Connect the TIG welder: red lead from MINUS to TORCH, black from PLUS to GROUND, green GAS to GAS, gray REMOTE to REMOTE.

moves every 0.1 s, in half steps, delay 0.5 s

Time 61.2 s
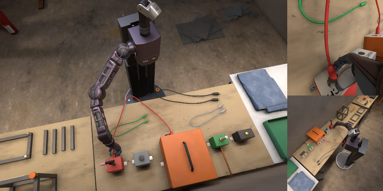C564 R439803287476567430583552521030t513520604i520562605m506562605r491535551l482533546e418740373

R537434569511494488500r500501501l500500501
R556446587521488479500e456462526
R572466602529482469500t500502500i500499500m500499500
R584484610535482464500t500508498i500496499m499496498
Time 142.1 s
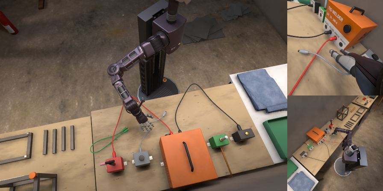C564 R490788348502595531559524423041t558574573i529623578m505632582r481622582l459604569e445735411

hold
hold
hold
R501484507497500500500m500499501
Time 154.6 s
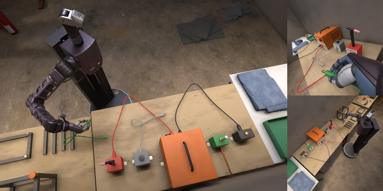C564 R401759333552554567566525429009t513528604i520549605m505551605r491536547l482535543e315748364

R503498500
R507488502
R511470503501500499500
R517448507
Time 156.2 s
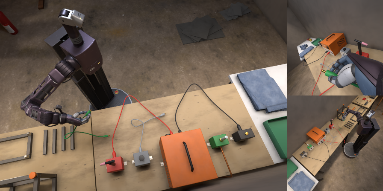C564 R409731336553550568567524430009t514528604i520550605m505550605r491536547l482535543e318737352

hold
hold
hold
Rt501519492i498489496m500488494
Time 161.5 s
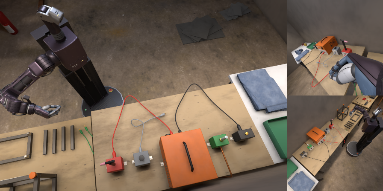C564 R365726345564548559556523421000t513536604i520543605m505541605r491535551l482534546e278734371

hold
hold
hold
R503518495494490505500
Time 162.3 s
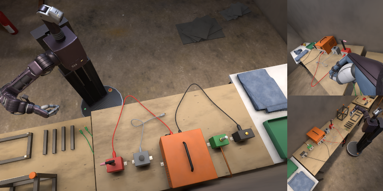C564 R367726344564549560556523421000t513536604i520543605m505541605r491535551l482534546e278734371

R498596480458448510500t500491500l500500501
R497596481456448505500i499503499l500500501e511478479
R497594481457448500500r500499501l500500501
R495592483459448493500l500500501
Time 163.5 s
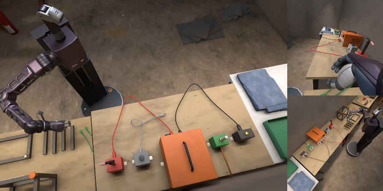C564 R363771334516588545598492481025t513520605i520558605m505558605r492534555l482534549e284726361

R482598519445466477500
R482596519449466476500
R483590517453468475500
R488574513460474479500e513556547
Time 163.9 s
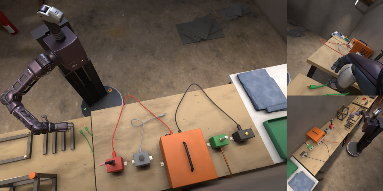C564 R360789335518596520597480512025t513520605i520558605m505558605r492534555l482534549e284736364

R491554511473480484500
R497530505484488491500
R500512503
hold
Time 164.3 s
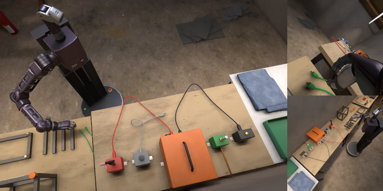C564 R357809338533594489587474543025t513520605i520558605m505558605r492534555l482534549e284754379

hold
hold
hold
R500498500
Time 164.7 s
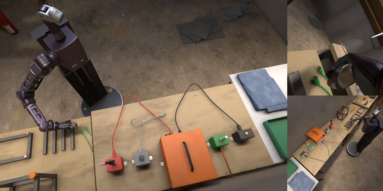C564 R356817339542589481580474554025t513520605i520558605m505558605r492534555l482534549e286760383

hold
R500498500
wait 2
R510514499499500501500
R519530497496498504500
R529550493493496504500
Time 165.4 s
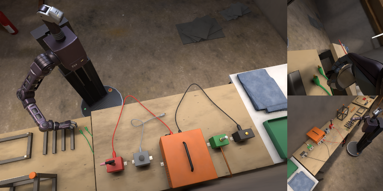C564 R355816338542589481580474554025t513520605i520558605m505558605r492534555l482534549e286760383

R530562492491496502500
R526568493493496501500
R520566495494498502500
R511556498
R506542500t500505500i500495500m500496500l501499501
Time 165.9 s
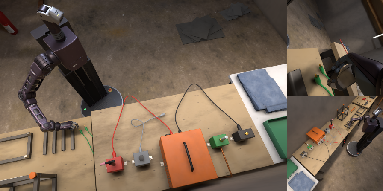C564 R358821338541589479580476556025t513520605i520558605m505558605r492534555l482534549e289763382

R501526501
R501512501t500505500i500495500m500496500
R500506503t501504500i500495500m500496500
Rt501504500i500495500m500496500
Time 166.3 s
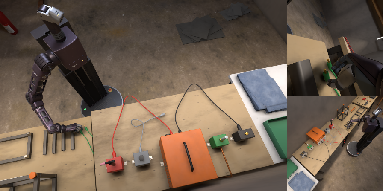C564 R362833336541588477579479558025t513520605i520558605m505558605r492534555l482534549e298770382

Rt502504500i500495500m500496500
Rt502501500i500499500m501500500
Rt503509497i499496498m500497498r500500499l500500499
R503498500t504517494i498492497m500493497r500500497l500500498
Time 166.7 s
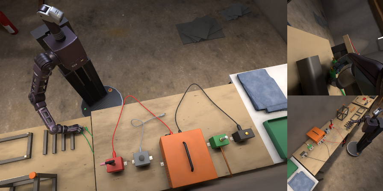C564 R362836336541588476579479558015t511525604i520553605m505554605r492534556l482533550e299771382

R503486500t505522491i498489495m499490495
R501466501l501500498
R501446501t502514495i499492497m500493497r500500498l501501498
R503430500500504500500r500500498
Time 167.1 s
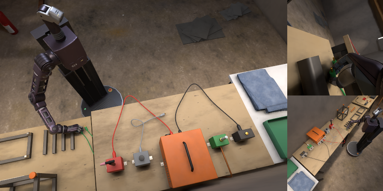C564 R362836336540588476579479558012t510526605i520550606m505552605r492534556l482533550e299771382

R504422499501510501500r500500498l500500498e455458492
R506420495502518506500r500500498l500500498
R509426495505530509500t502516494i498491497m499492497r500500498
R512438492506538510500t502518493m499491496r500500498l500500498
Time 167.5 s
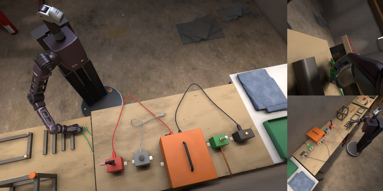C564 R362833336540588476579479558009t512529604i520550605m505551604r492534553l482533548e298770382

R513446491506542510500t503520492i498489496m499490495r500501498l500501498
R515452490509542510500
R515454490509544510500
R515454490511544509500m499490496r500501499l500501499
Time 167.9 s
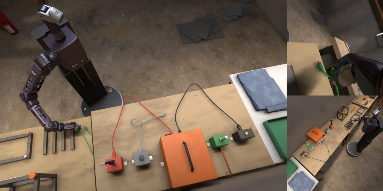C564 R362817335534590474586482548009t511528604i520550605m506551605r492534550l482533545e288760381

R515454490509544508500e499494496
R513454488511544506500e508514503
R513456488512544508500
R512454487512544508500r499501499
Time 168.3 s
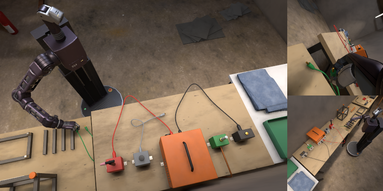C564 R364808333520594471596487523009t511528604i520549605m505551605r492534548l482534543e283752377

R512454487512544508500
R512454487512544505500
R512456487512542505500
R512460489511536503500
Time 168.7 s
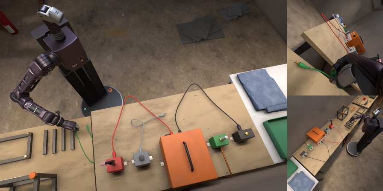C564 R366800331507596474599491495009t511529604i520549605m505551605r492535547l482535542e284753377

R509468492510530505500
R507478496507520502500t502514496i499493498m500493497e511494479
Re504490486
R503496500
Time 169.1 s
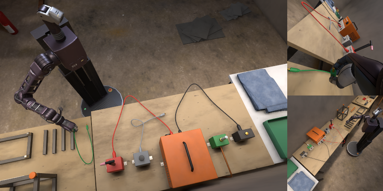C564 R367792329497598481594496467009t511529604i520549605m505551605r491536547l482535542e289756375

R501498501500500500500t502514495
R501500501
R503496503
R505478503501500499500e495476486
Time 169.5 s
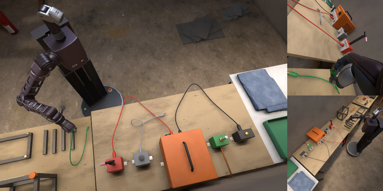C564 R368787327493599486588500453009t511528604i520549605m505551605r491536547l482535542e291757372

R509454508504500499500e491452468
R512436508506500498500e484426455
R514434509507500496500e487420455
R509454508e490440471
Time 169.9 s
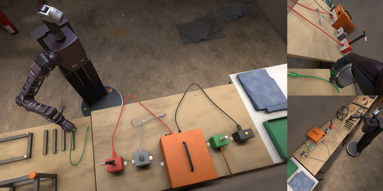C564 R368787328493599487588500453009t511528604i520549605m505551605r491536547l482535542e291756371

Rt503517494m499492496e495470488
Rt503519493i498492497m499491496
Rt503521492i498491496m500490495
Rm500490495
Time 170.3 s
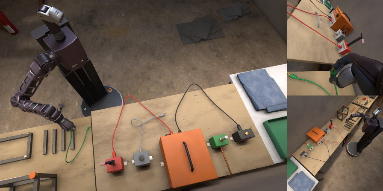C564 R370779329494599489588500453009t511528604i520549605m505551605r491536547l482535542e290749366

hold
hold
hold
hold
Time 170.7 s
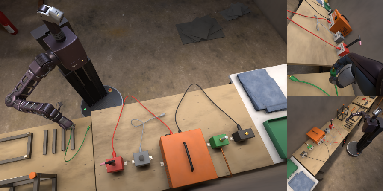C564 R370775329495599491588500453009t511528604i520549605m504551605r491536547l482535542e289741362

hold
B501503499
R504498502 B503507499
B504512498
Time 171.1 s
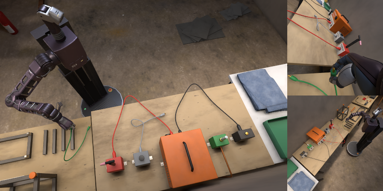C564 R370775329495599491588500453009t510528604i520549605m505551605r491536547l482535542e289741362

B506516497
B508520495
B510525494
B511530494
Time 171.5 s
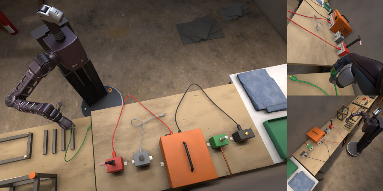C564 R371775329495600491588500453009t510528604i520549605m505551605r491536547l482535542e290741363

Rt503514495i499494498m500493496 B512534493
B514538492
R503500503 B516542491
B518546491
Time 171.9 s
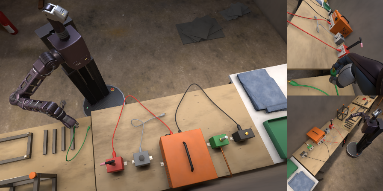C564 R377774332495599491588500452009t510528604i520549605m505551605r491536547l482535542e294741365

B519549490
B520552489
B521556488
B522559488
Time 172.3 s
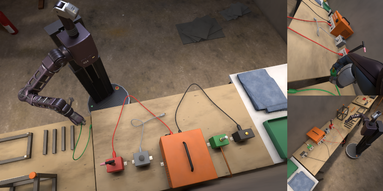C564 R388774337495599491587500450009t511528604i520549605m506551604r491536547l482535542e306741372

B524562487
Rt502514495m499491496 B525564487
Rt502517494i499493498m499490496 B526567486
Rt502519492i498492497m499489495 B526568486
